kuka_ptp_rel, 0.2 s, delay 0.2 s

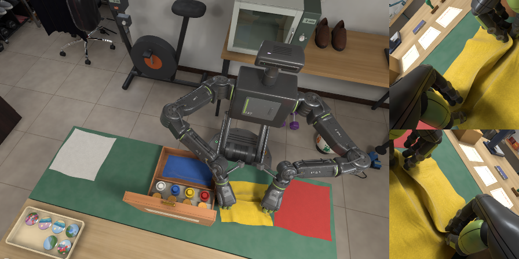R joints 102 35 -111 101 72 -43 42, 532 -66 775, 2 1 -100, 82 58 3, 0, tips 15 34 124, 21 47 124, 4 48 124, -13 47 122, -27 49 110. L joints 87 40 -91 112 53 -70 66, 505 95 776, 2 -1 -100, -97 23 -2, 14, tips 14 -20 125, 21 -47 124, 4 -51 125, -13 -47 122, -28 -49 110. Torso joints 231. Base. Camera 862 -153 1864, -53 -12 -84, -24 97 1

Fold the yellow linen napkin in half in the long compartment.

R: PTP_REL {A1 0.01, A2 0.03, A3 0.00, A4 0.05, A5 -0.05, A6 -0.01, A7 0.05}
R: SET_thumb({thumb_x -0.1, thumb_y 1.0, thumb_z 0.8})
R: SET_index({index_x -0.6, index_y -1.3, index_z 0.2})
R: SET_middle({middle_x 0.3, middle_y -1.0, middle_z -0.5})
L: GRIP(0.5)
L: SET_thumb({thumb_x 2.3, thumb_y -24.6, thumb_z -10.6})
L: SET_index({index_x -1.6, index_y 12.8, index_z -6.9})
L: SET_middle({middle_x 0.5, middle_y 5.7, middle_z -3.7})
